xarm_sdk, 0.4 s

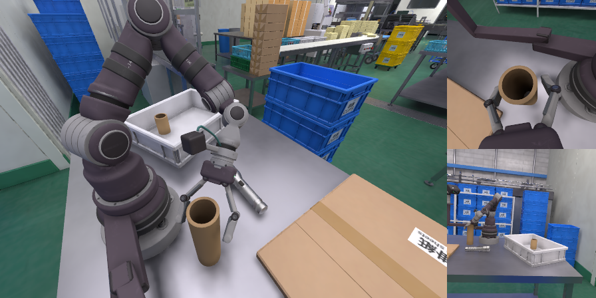R 89 -145 933, -61 -44 -66, -59 81 0, 71. Camera 47 -268 1197, 42 65 -64, 84 -54 0
arm.set_servo_cartesian([88.6, -145.5, 932.9, 179.7, -49.1, -143.5])
arm.set_gripper_position(654)

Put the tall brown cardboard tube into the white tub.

arm.set_servo_cartesian([88.7, -145.5, 933.0, 179.7, -49.0, -143.6])
arm.set_gripper_position(335)
